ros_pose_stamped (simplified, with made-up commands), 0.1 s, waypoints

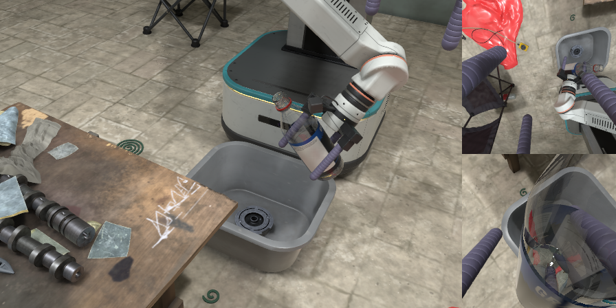R 522 164 308, 42 -40 -82, 7 -88 46, 100. L 674 322 704, 0 0 -100, 0 -100 0, 116. Camera 1233 349 890, -69 -36 -63, -48 88 3
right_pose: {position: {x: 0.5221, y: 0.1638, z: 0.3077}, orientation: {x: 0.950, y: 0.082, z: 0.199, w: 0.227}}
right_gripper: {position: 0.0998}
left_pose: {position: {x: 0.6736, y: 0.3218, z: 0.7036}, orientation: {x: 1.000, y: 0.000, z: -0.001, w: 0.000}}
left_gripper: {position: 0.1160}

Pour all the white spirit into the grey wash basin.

right_pose: {position: {x: 0.4997, y: 0.1688, z: 0.2886}, orientation: {x: 0.959, y: 0.061, z: 0.174, w: 0.216}}
right_gripper: {position: 0.0969}
left_pose: {position: {x: 0.6739, y: 0.3212, z: 0.7039}, orientation: {x: 1.000, y: 0.000, z: 0.000, w: 0.000}}
